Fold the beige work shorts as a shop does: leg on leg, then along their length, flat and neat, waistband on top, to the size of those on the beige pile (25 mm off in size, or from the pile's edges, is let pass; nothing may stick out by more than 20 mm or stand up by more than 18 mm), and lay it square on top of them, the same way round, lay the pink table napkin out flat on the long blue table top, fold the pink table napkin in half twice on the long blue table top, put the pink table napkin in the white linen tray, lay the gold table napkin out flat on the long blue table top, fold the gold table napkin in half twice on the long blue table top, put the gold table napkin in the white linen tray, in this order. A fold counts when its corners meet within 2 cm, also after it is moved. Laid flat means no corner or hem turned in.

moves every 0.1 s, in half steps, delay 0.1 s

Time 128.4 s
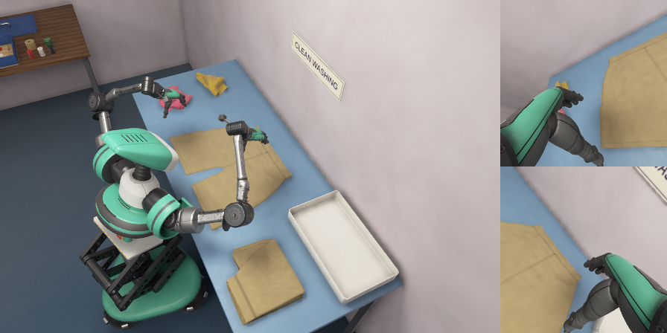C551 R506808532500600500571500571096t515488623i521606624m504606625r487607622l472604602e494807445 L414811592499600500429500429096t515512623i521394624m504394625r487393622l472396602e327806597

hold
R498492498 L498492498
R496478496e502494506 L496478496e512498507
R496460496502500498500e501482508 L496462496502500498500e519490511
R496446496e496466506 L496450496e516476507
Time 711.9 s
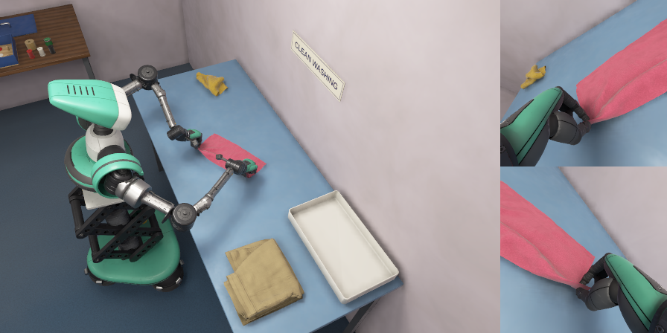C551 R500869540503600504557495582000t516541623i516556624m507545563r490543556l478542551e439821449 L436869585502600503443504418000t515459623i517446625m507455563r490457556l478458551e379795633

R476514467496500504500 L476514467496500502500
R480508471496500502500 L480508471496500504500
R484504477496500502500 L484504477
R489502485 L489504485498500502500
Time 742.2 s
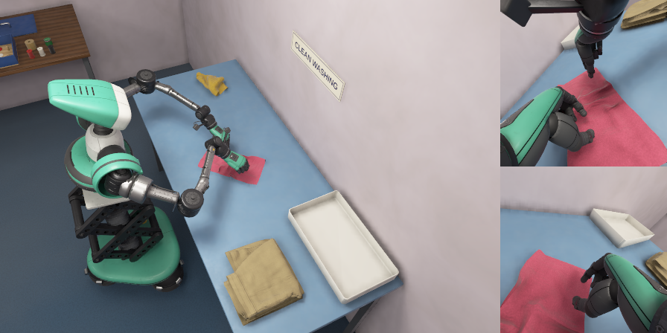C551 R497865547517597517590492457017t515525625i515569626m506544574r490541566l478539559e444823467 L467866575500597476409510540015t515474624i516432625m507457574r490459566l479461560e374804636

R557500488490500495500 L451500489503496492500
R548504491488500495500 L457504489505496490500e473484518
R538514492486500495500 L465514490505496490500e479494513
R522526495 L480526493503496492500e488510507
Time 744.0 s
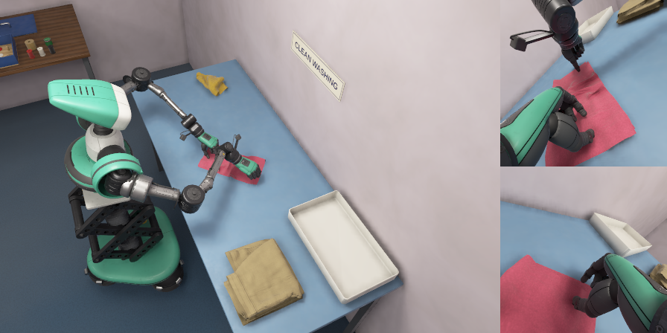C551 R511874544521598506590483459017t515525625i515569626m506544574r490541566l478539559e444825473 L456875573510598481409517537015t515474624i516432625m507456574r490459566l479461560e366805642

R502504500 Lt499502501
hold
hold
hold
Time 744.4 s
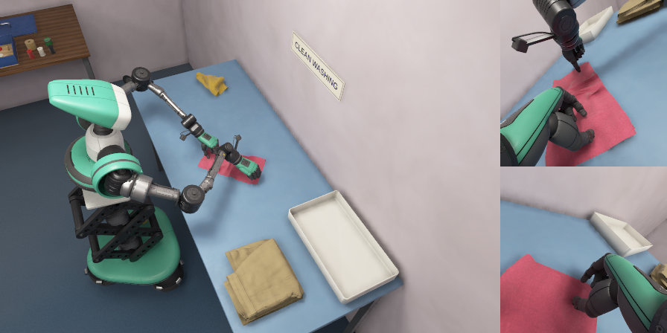C551 R511875544521598506590483459017t515525625i515569626m506544574r490541566l478539559e444825473 L456875573510598481409517537015t515474625i516432625m507456574r490459566l479461560e366805642

hold
R502502498 L498504504
R506502496 L494504506
R508502493 L493504508
R506502494t499500499 L493506510
R506502494 L493506510t499504500
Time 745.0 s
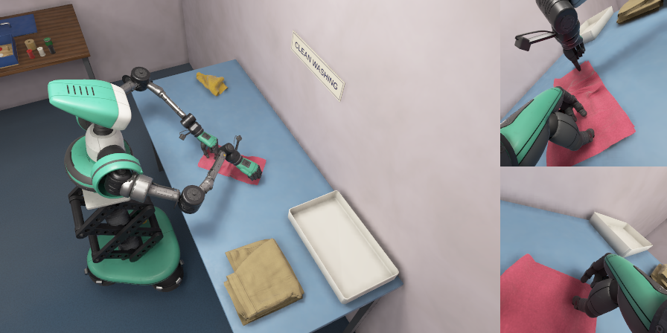C551 R512875543521598506590483459017t516525625i515569626m506544574r490541566l478539559e444825473 L455875574511598481408517537014t515473625i516432625m507456574r490459566l479461560e365805642

R506502494 L493506510
R508502493t499500500 L491506511
R506502494 L491506511t498506501
R506502494 L491506509
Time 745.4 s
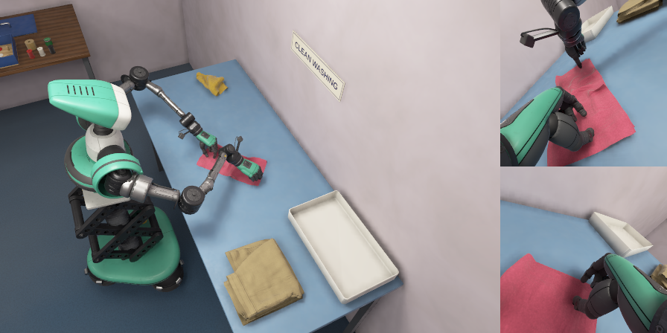C551 R513875542521598506590483459017t515525624i515569626m506544574r490541566l478539559e444825472 L453875576511598481409517537013t516472624i516432625m507456574r490459566l479461560e363805643

R506502494 L493506508t498507501
R508502493 L493506510t498508501
R508502493t499500501 L493506512
R508502493 L491508511
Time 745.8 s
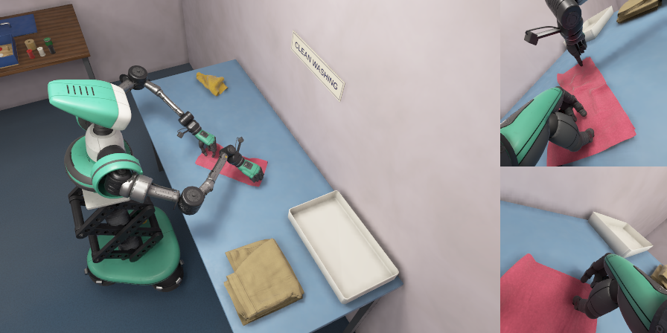C551 R514875541521598506590483459016t515525624i515569626m506544574r490541566l478539559e444825471 L452875578511598481409517537014t515473624i516432625m507456574r490459566l479461560e361804644

R506502494 L491508509t498507501
R504504496 L494508506t498508502
Rt499501500
L498508504
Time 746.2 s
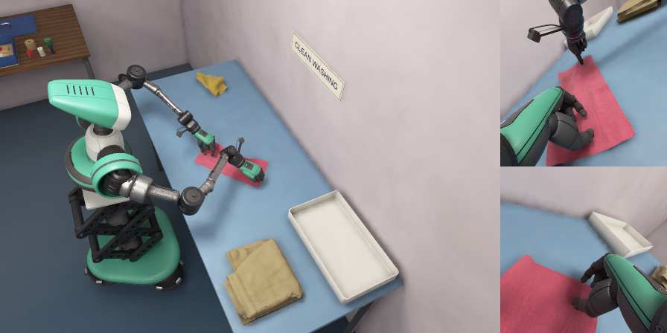C551 R515875540521598506590483459017t515524625i515569626m506544574r490541566l478539559e444825471 L451875579511597481409517537014t515473624i516432625m507457574r490459566l479461560e360804645

Lt498509501
Rt498502499
R502504500 L498502502t498510501
R502502498 L498492502
R502500498 L498478502t498509501
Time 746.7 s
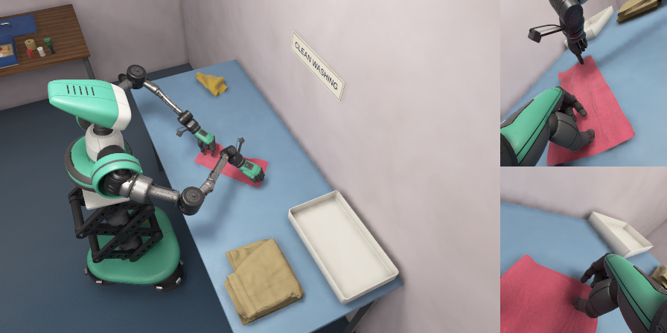C551 R515875540521598506590483459017t515525624i515569626m506544574r490541566l478539559e444825471 L451875579510598481408517537017t515476625i516432625m507457574r490459566l479461560e360804645

Rt499502500 L500464502i500499500
R500498500 L512458503498502506500t500496499
L524462506495504514500t501494499i499498501
Rt500499500 L541468509493506516500
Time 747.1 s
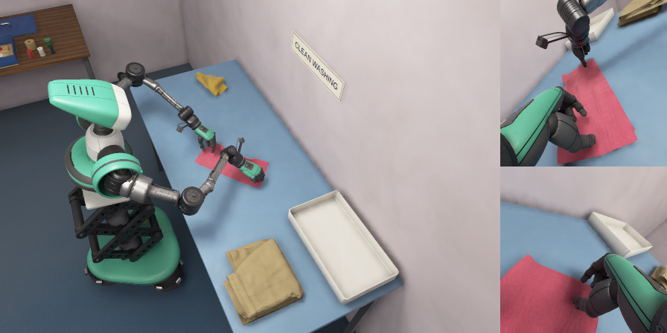C551 R515875540521598506590483459015t514527624i515569626m506544574r490541566l478539559e444825471 L451869580509598480408516537023t514482625i516432625m507456574r490459566l479461560e359801645

Rt501499500 L549474513493506516500
L553480515495504514500e544502475
Rt501499500 L553482515495504510500i500499500
L553480515497502508500
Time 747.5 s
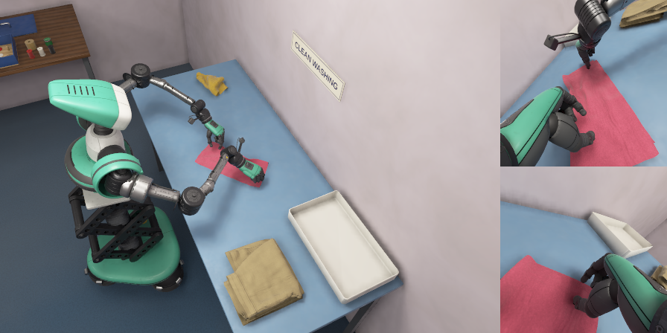C551 R515875540521598506590483459016t515526624i515569626m506544574r490541566l478539559e444825471 L462863583495597476409506540019t514477625i515430626m507457574r490459566l479461560e367799641

L551482517497502510500
L547484515497502508500t500501500
L543488511496502506500
L533492510498502504500
